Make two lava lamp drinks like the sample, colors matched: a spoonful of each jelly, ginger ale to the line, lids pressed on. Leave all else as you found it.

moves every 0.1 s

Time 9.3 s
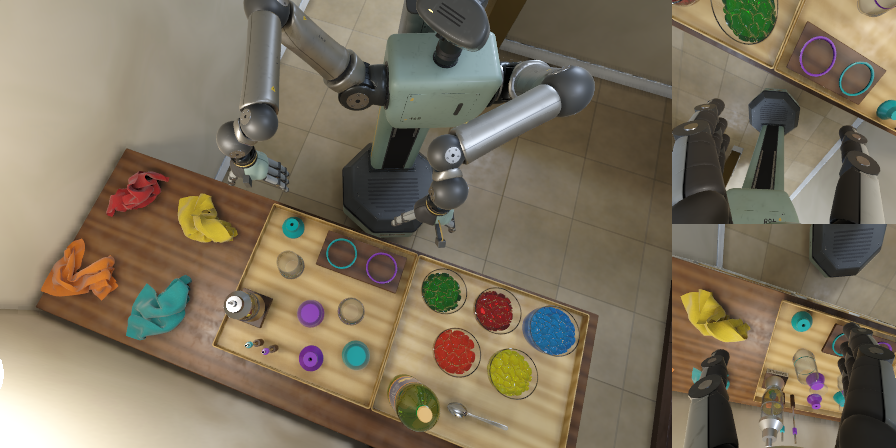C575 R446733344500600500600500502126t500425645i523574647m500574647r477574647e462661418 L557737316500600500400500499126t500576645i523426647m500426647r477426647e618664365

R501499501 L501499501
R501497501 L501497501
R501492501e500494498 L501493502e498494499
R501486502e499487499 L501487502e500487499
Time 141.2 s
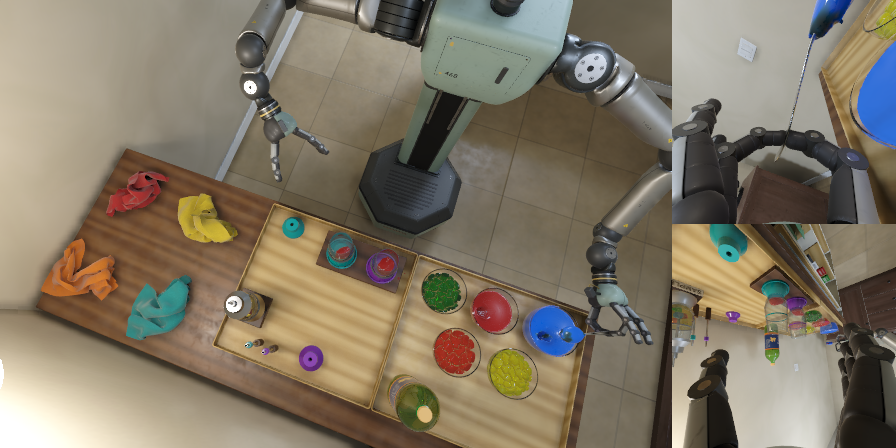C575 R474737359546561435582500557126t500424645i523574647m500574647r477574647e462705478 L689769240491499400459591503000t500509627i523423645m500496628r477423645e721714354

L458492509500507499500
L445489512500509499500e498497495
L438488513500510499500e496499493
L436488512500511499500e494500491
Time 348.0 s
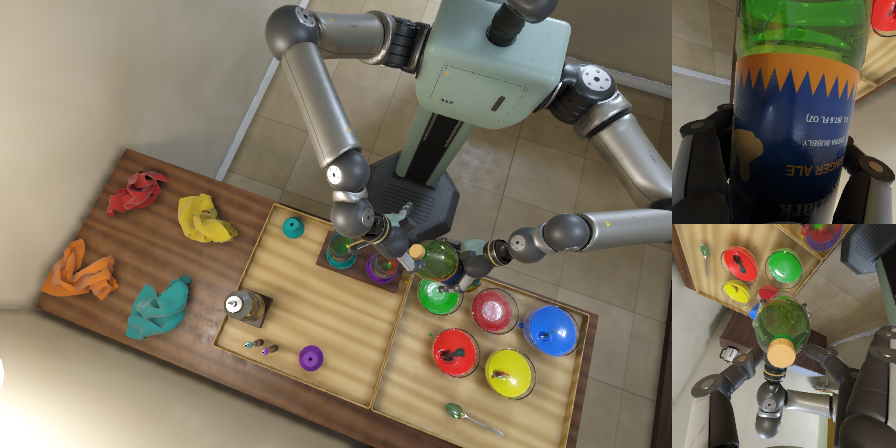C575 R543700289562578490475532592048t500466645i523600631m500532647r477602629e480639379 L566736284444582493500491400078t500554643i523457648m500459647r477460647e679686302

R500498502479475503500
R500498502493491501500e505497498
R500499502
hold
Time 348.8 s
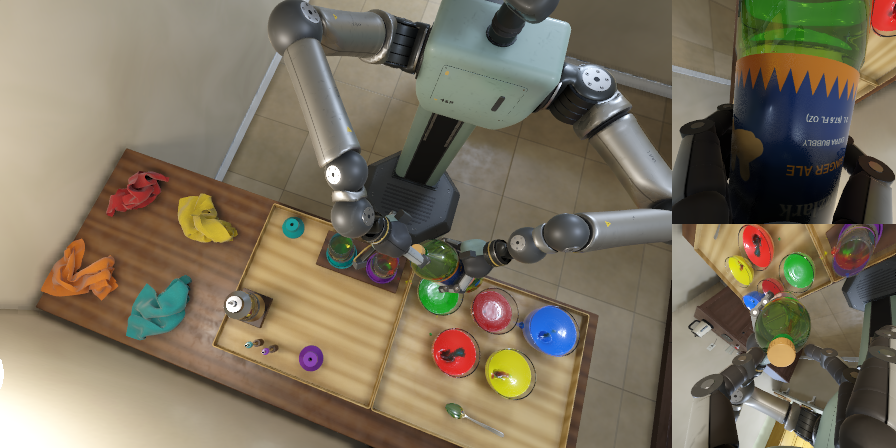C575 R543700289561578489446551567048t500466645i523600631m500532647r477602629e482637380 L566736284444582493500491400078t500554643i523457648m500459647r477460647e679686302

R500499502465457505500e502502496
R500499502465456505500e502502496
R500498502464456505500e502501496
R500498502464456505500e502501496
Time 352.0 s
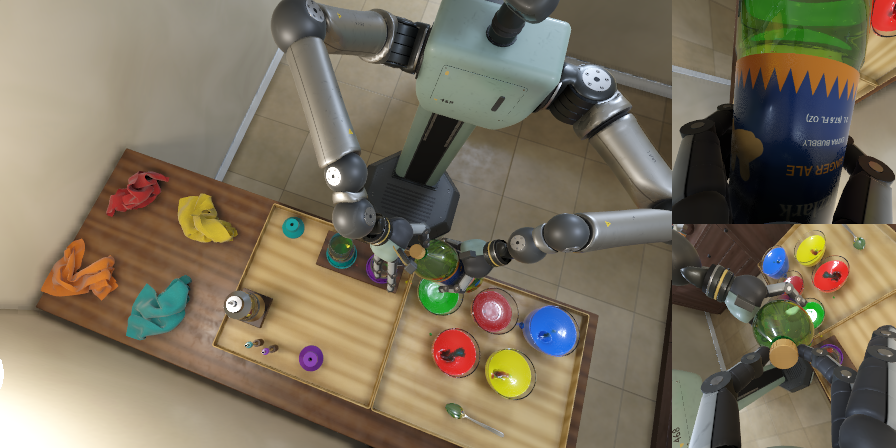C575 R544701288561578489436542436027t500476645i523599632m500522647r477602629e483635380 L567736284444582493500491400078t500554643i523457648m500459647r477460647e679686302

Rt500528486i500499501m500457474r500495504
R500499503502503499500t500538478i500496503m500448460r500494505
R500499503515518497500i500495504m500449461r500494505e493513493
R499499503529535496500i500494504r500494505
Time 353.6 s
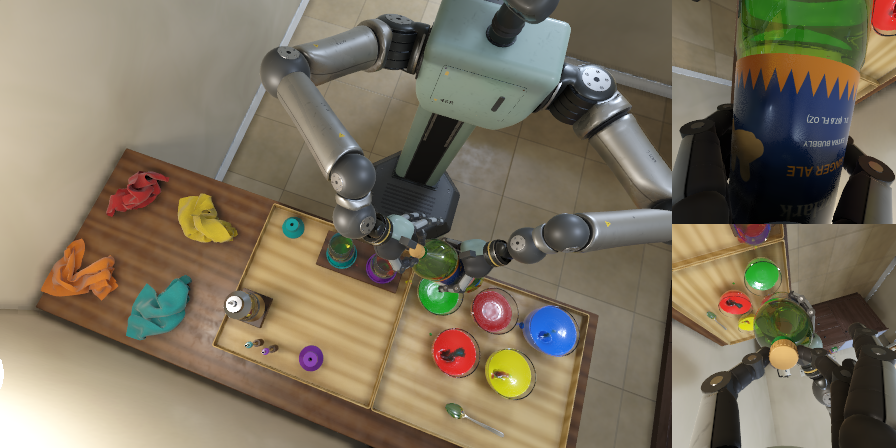C575 R544701289562578489546475585022t500479644i523578645m500519646r477578645e475655371 L566736285444583494499492400078t500554643i523457648m500458647r477460647e679686302

R500499502536545495500e502507493
R500499503535543495500
R500499504521527497500t500536479m500454465
R499500506508510499500t500528484m500470476
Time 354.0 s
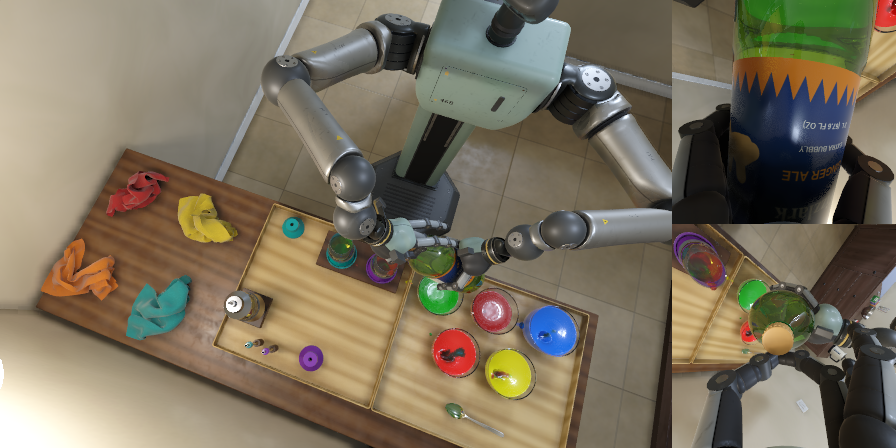C575 R544701288562578488575446538000t500489640i523577645m500498637r477578645e475658369 L566736285445583492497488401079t500553643i523456648m500457647r477458647e678685301

hold
Rt500492505i500525484m500513509r500525484
R500500505t500496504m500509508
Rt500499503m500508507
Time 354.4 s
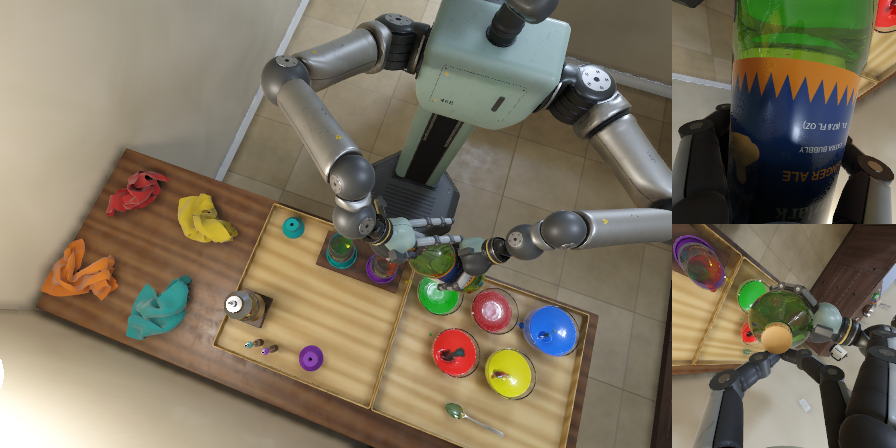C575 R544700288562578488575446537001t500486644i523598633m500505645r477599632e475659369 L566737285445583492497488401079t500553643i523456648m500457647r477458647e678685302

Rm500502504
Rt500504501m500498501
Rt500504500i500501499
Rt500505500
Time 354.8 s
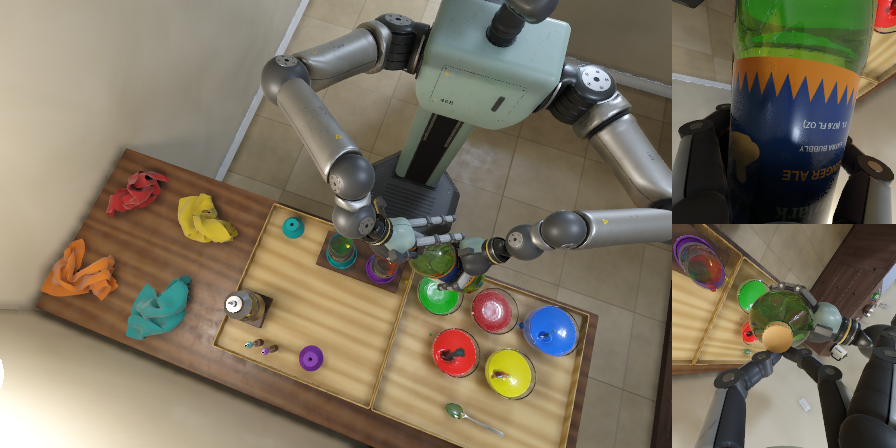C575 R544700288562578488575446537000t500489645i523602630m500505647r477603629e474658369 L566737285445583492497488401079t500553643i523456648m500457647r477458647e678685302

Rt500506500
Rt500508496m500487494r500499500
Rt500523487i500498501m500467478r500497503
Rt500534475i500495504m500453457r500494505
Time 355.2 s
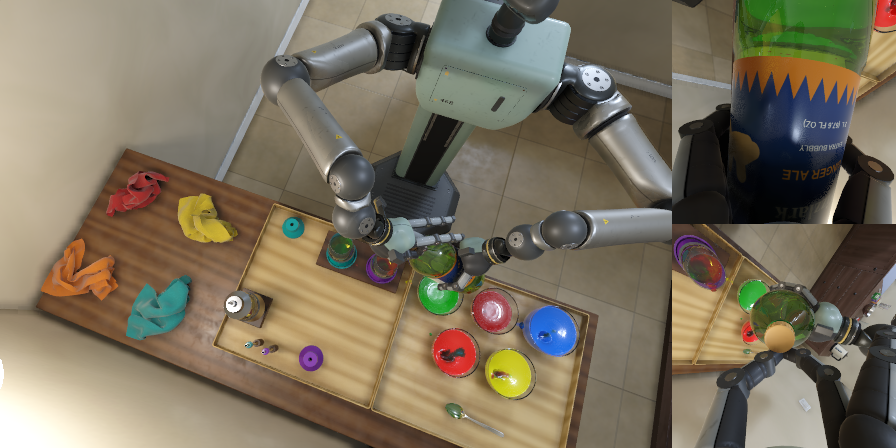C575 R544700288562578488575446537000t500491645i523600631m500503646r477601630e474658369 L566737285445583492497488401079t500553643i523456648m500457647r477458647e679686302

Rt500536473i500493506m500452452r500494505
Ri500494504m500455455r500494505
Ri500496503r500494505
Ri500497502r500493505
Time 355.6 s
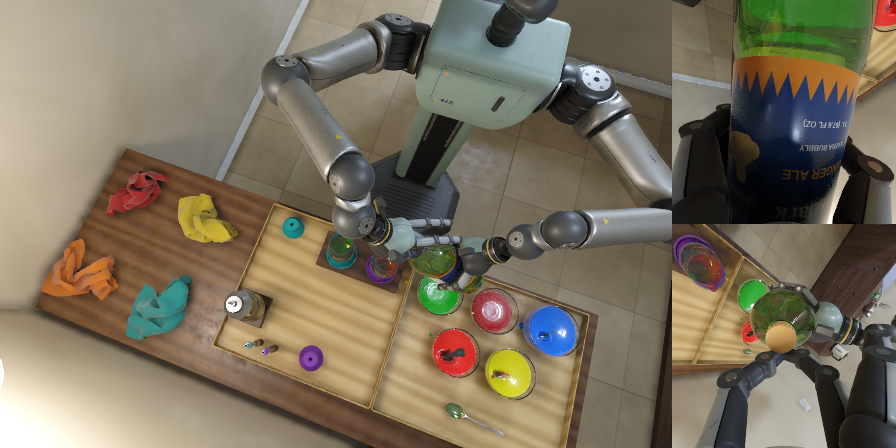C575 R544700288562578488575446537000t500493644i523591638m500501645r477594637e474659369 L566737285445583491497487401079t500553643i523456648m500457647r477458647e679686302

Ri500495503
Ri500497502
Ri500497502m500454454r500496502
Ri500497502r500496503
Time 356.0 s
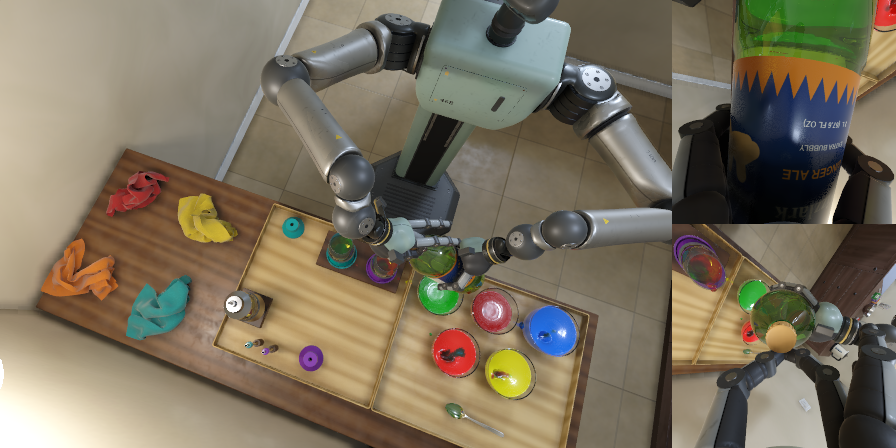C575 R544700288562578488575446537000t500493644i523588641m500502646r477587641e474659369 L566737285445583491497487401079t500553643i523456648m500457647r477458647e679686302

Rt500531478i500498501m500457459r500498501
Rt500512492i500505496m500478483r500505496
Rt500483501i500509494m500515500r500510492
Rt500471502i500515489m500532502r500513491
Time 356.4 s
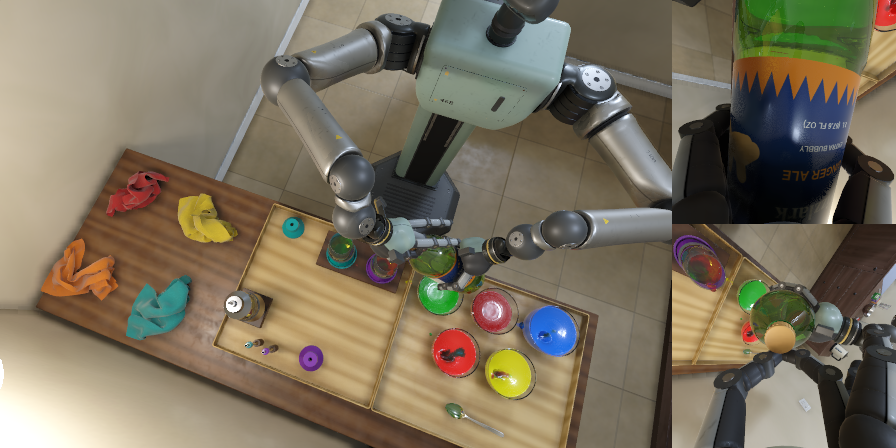C575 R544700288562578488575446537000t500488643i523593637m500504643r477589640e474659369 L566737285445583491497487401079t500553643i523456648m500457647r477458647e679686302

Rt500471502i500511492m500533503
Rt500473501m500525502
Rt500479499i500504496m500510500
Rt500494500r500504497
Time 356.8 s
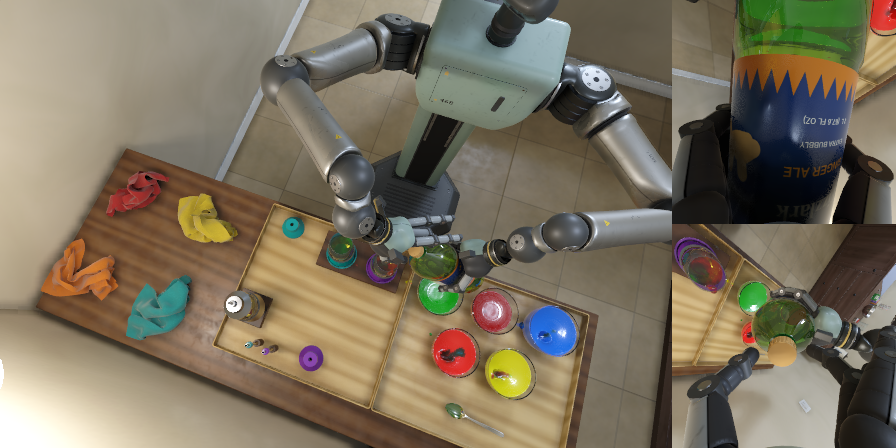C575 R544701288562578489575446537057t500459645i523601631m500534647r477597634e474659369 L567736284444583492500490400078t500553643i523455648m500457647r477458647e679685302

Rt500502500r500504497
Rr500504496
Rt500504500r500504496
Rt500503500
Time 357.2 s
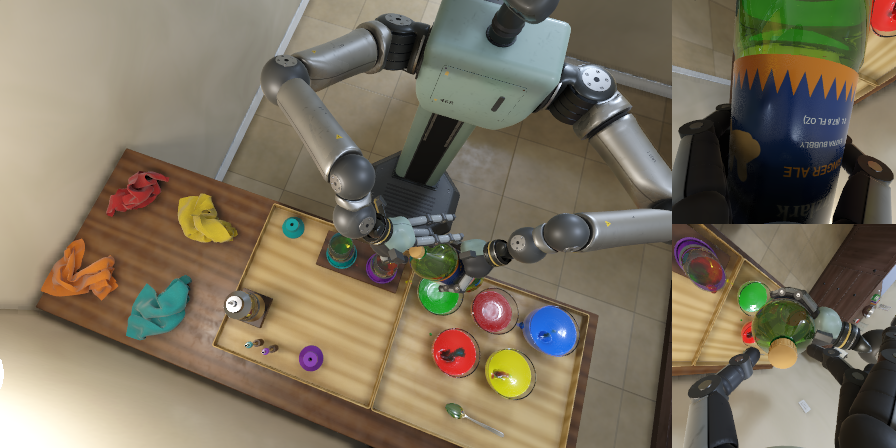C575 R544701288562578489575446537053t500463645i523603629m500534647r477599633e474659369 L567736284444583493500491400078t500553643i523456648m500457647r477458647e679686302

Rr500504496
hold
hold
R500498503t500501500m500497500
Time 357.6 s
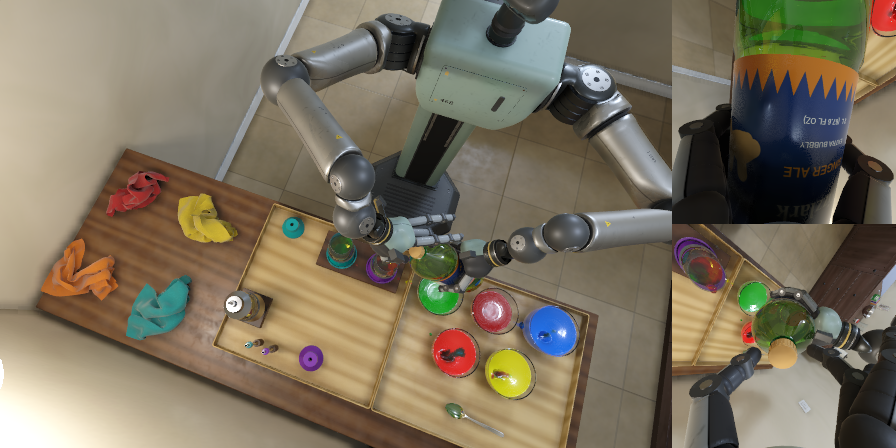C575 R544701288562578489575446537052t500464645i523603629m500534647r477598633e474659369 L567736284444582493500491400078t500553643i523456648m500457647r477458647e679686302

R499498503t500508499i500497503m500487498r500503498
Rt500503500i500500501m500497500r500504496
Rt500505500m500497500r500504496
R500499503t500504501i500501499m500497501
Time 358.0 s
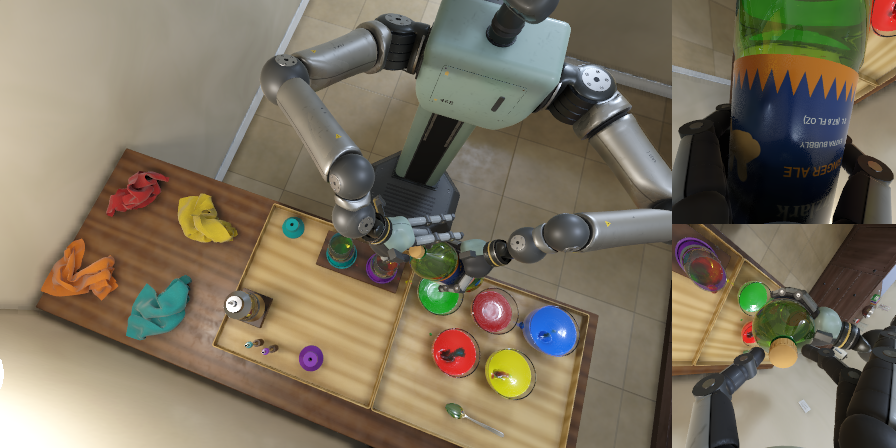C575 R544701289562578489575446537042t500469645i523602630m500528646r477601630e474658369 L566736284444582493500491400078t500553643i523456648m500457647r477458647e679686302

Rt500504500
Rt500505500m500495500
Rt500505500m500495500
Rt500505500m500495500
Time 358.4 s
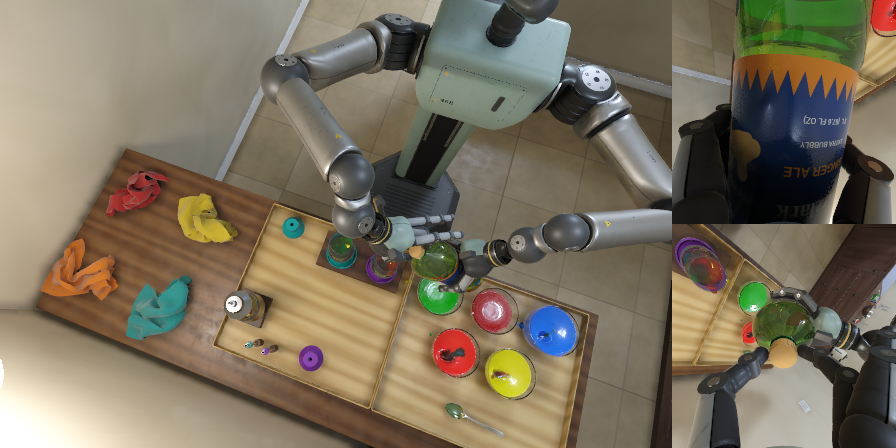C575 R544701289562578489575446537031t500474645i523601631m500522647r477602629e474659369 L567736284444582493500491400078t500553643i523456648m500457647r477458647e679686302

Rt500505500m500495500
Rt500505500m500498500
Rt500510497i500501499m500484494r500499502
Rt500524489i500499501m500463480r500496503
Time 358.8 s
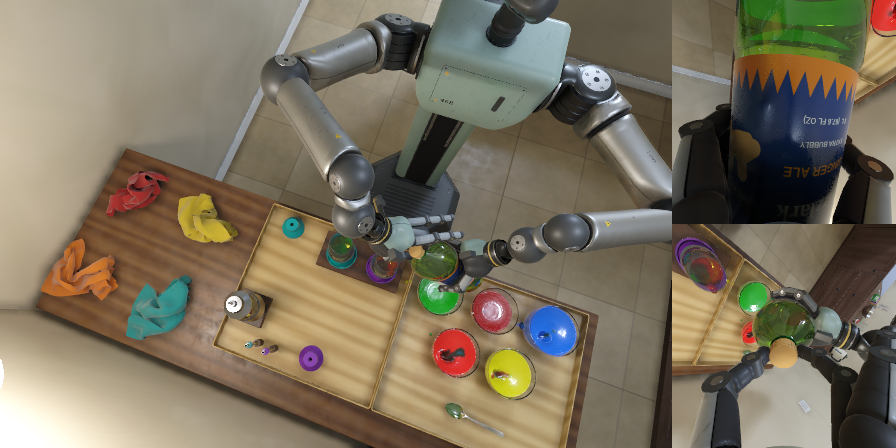C575 R544701289562578489575446537025t500477645i523600631m500520646r477602629e474659370 L566736284444582493500491400078t500553643i523456648m500457647r477458647e679686302

Rt500536479i500496504m500449462r500494505
Rt500537478i500493505m500448460r500494505
R500498503501500500500t500537478i500493506m500448460r500494505
R500498503504505499500t500536479i500493505r500494505
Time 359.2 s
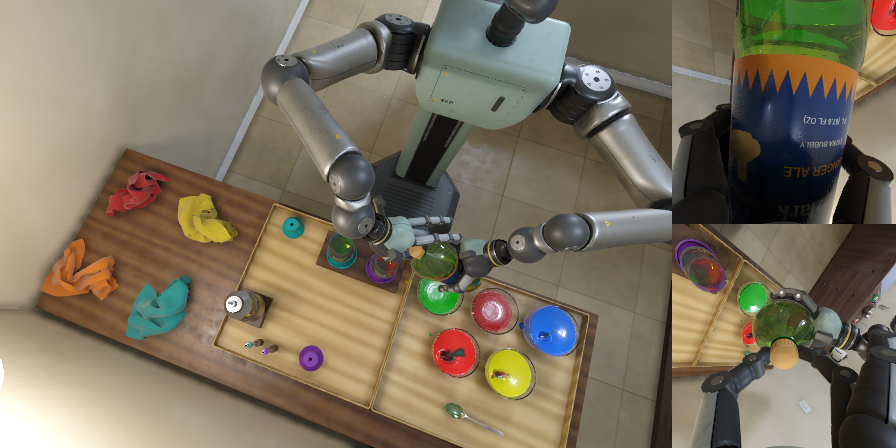C575 R544701289562578490575445536023t500479644i523593637m500519646r477595635e474658369 L566736284444582493500491400078t500553643i523455648m500457647r477458647e679686302

R500498502508510499500i500493504r500493505
R500499502510512499500i500494504r500493504
R500498502509512499500i500494503r500493504
R500498503506509499500i500494503m500448461r500493504 L501495502
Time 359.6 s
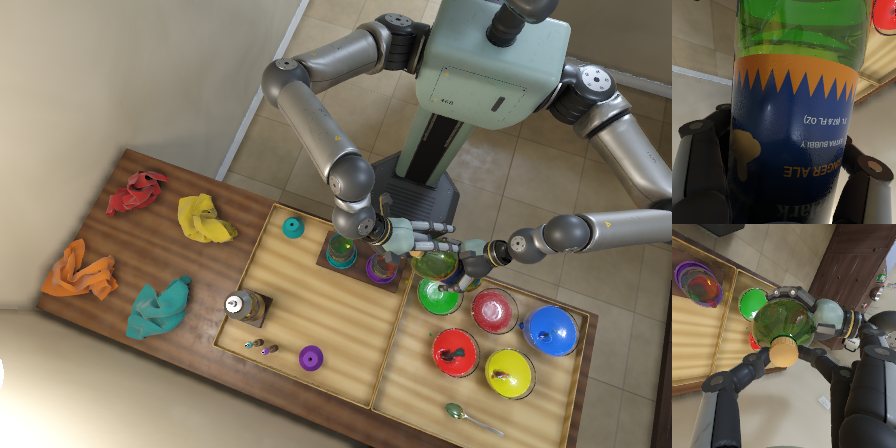C575 R544701288562578489578440517022t500479644i523585642m500519646r477587641e475660368 L566736285444582494499492400079t500553643i523455648m500457647r477458647e679686302

Rm500448460r500493504
Ri500495502r500493504
Ri500495502
hold
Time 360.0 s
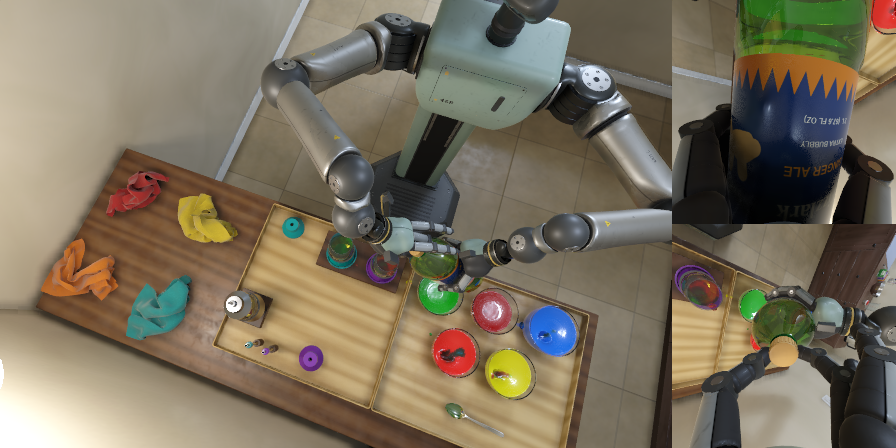C575 R544701289562578489578440515022t500479644i523579644m500519646r477580645e474660368 L566736285444582493499491400079t500553643i523455648m500457647r477458647e679686302

hold
hold
Rt500523490m500464481
Rt500504499m500493498
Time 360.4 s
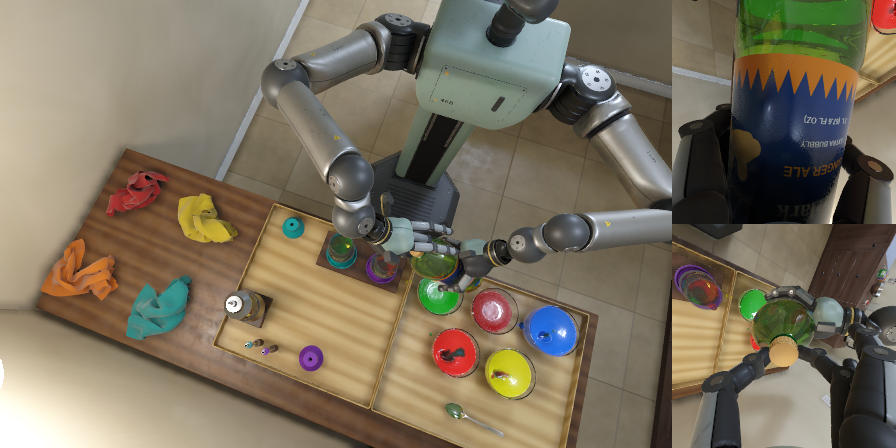C575 R544701289562578489578440515023t500479644i523578645m500519646r477579645e474660368 L566736285444582493499491400079t500553643i523455648m500457647r477458647e679686302

Rt500499500i500501500m500500501
Rm500501500
Rt500500499
Rt500500499m500500499
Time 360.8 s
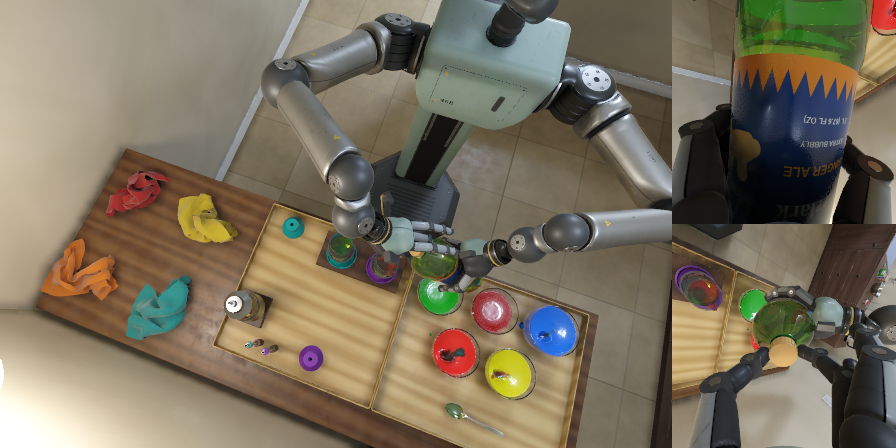C575 R544701289562578489578440514028t500476644i523579645m500522647r477579645e474660369 L566736284444582492500491400079t500553643i523455648m500457647r477458647e679686302

Rt500497499i500499500m500503499
Rt500492500i500510494m500509499r500511494
Rt500486501i500514492m500513500r500517490
R500499502i500514492r500517489
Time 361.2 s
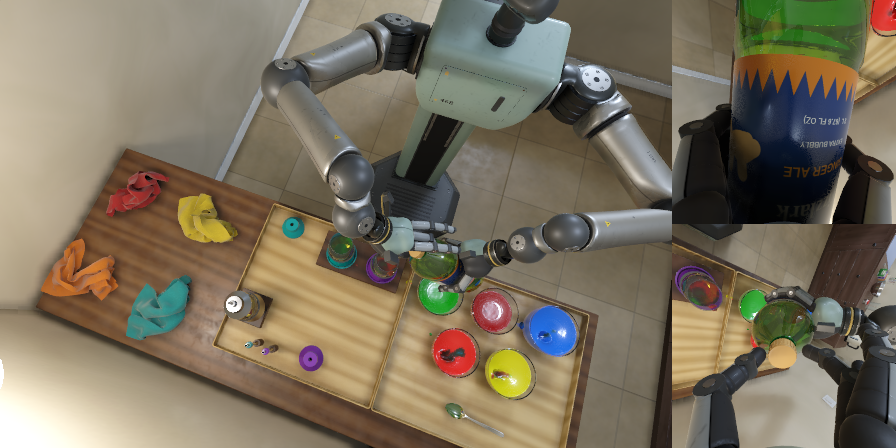C575 R544701289562578489579440514046t500467644i523589639m500531646r477591638e474660369 L566736284444582493500491400078t500553643i523455648m500457647r477458647e679686302

Rt500493501i500512492r500513490
Rt500498500i500510493r500508494
R499497503i500509493
R496493504r500504497
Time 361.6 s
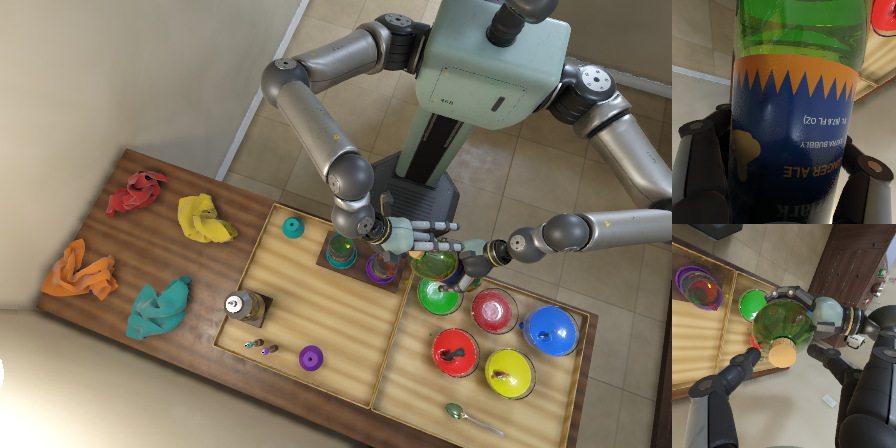C575 R543700289562578489578440514054t500463645i523601630m500535646r477600631e474660369 L566736284444582493500491400078t500553643i523455648m500457647r477458647e679686302

R490487504r500503497e503487504
R484481506500500501500i500502498e504479509
R479484510499500503500t500497500m500503500r500502498e502480512 L501495500499499499500
R476499516497501508500t500493500m500507500r500503498 L500498492498496500500
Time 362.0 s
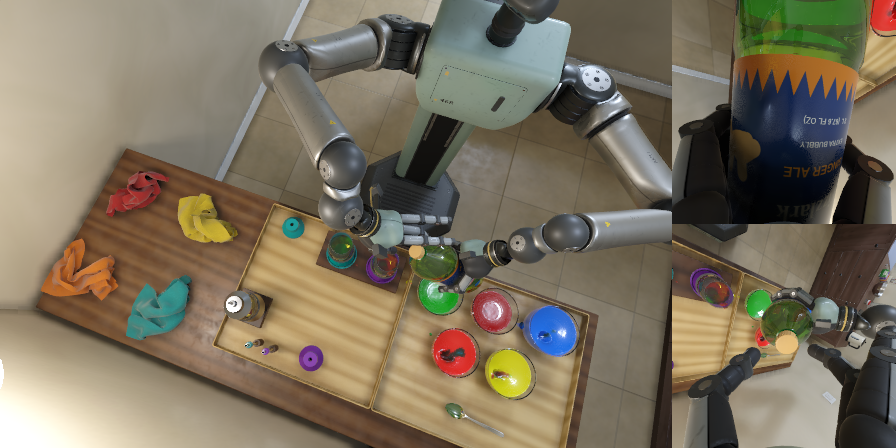C575 R536695291559580488580443515056t500462645i523601631m500536646r477600632e474653373 L566736284443582492502491400078t500553643i523455648m500457647r477458647e679686302

R473517523496503513500t500490500m500510500 L497500481497492503500e500503499
R470531528495504517500t500488500m500511500e482496528 L495504467496488506500e500510500
R469539531495504519500t500488500m500512500e483497529 L493507459495485507500e499514499
R470542532494503520500t500487500m500512500e484502527 L493508456494483508500e496515498
